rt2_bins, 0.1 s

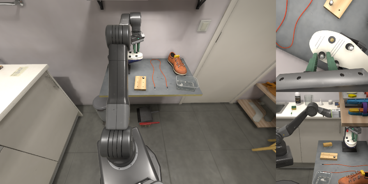R 691 -322 171, 0 0 -100, -26 97 0, 25. Camera -94 -30 608, 61 -24 -75, -36 -93 0

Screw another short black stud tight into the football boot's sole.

0 128 128 128 128 128 139 192
